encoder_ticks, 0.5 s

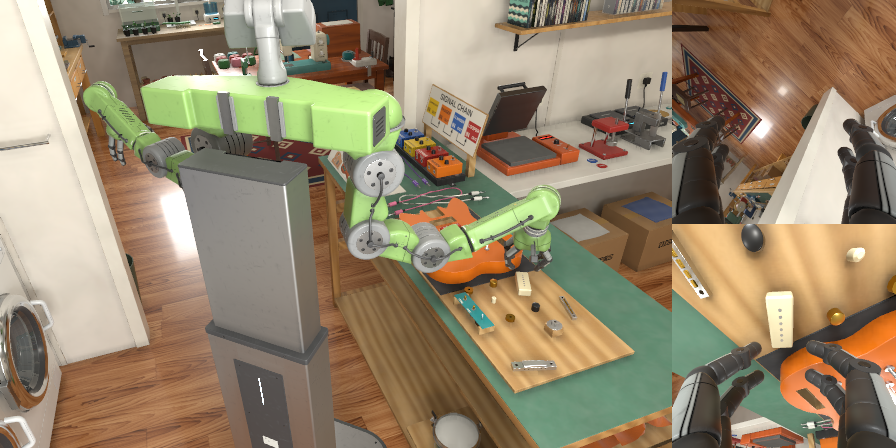R joints 53 -8 60 59 153 128 -17, 422 -519 90, 32 8 -94, -23 97 0, 49, tips 18 -32 147, 18 33 147, -18 32 146, -18 -32 146. L joints 77 37 50 35 163 123 62, 332 790 306, 49 23 -84, -87 19 -45, 126, tips 18 74 147, 18 -74 147, -18 -74 147, -18 74 147. Torso joints 789. Base. Camera -853 -570 966, 76 38 -52, 42 -91 -5
2649,1958,2729,2717,3786,3503,1859,49,18,-32,147,18,33,147,-18,32,146,-18,-32,146,2919,2468,2614,2449,3901,3444,2758,126,18,74,147,18,-74,147,-18,-74,147,-18,74,147,789,0,0,2048

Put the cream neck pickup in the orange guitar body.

2653,1964,2711,2711,3798,3482,1851,50,18,-32,147,18,33,147,-18,32,146,-18,-32,146,2919,2468,2614,2450,3901,3444,2758,126,18,74,147,18,-74,147,-18,-74,147,-18,74,147,789,0,0,2048
